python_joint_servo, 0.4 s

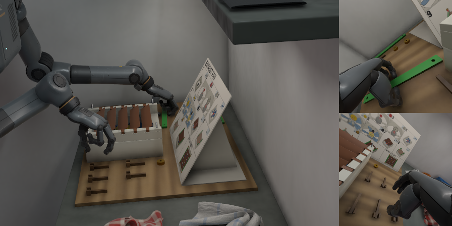R joints -9 38 -57 131 -25 -86 79, 355 -124 122, 1 -1 -100, 96 -28 1, 45, tips 17 16 123, 26 77 125, 6 77 124, -13 41 66. L joints 7 19 -2 77 16 -48 5, 581 376 11, 0 0 -100, -100 -6 0, 13, tips 17 -25 107, 26 -66 109, 6 -44 74, -13 -40 66. Torso joints 788. Base. Camera 496 -1497 741, 5 93 -36, 100 -8 -5
right.servo_j([-0.152, 0.670, -0.995, 2.278, -0.430, -1.495, 1.371])
right.gripper.move(0.045)
right.move_thumb(0.017, 0.016, 0.123)
right.move_index(0.026, 0.077, 0.125)
right.move_middle(0.006, 0.077, 0.124)
right.move_ring(-0.013, 0.041, 0.066)
left.servo_j([0.128, 0.329, -0.033, 1.350, 0.287, -0.831, 0.080])
left.gripper.move(0.013)
left.move_thumb(0.017, -0.025, 0.107)
left.move_index(0.026, -0.066, 0.109)
left.move_middle(0.006, -0.044, 0.074)
left.move_ring(-0.013, -0.040, 0.066)
torso.move(0.788)
base.move(0.000, 0.000, 0.000)

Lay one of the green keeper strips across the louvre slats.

right.move_index(0.027, 0.078, 0.124)
left.gripper.move(0.006)
left.move_thumb(0.017, -0.031, 0.107)
left.move_index(0.025, -0.063, 0.109)
left.move_middle(0.006, -0.044, 0.075)
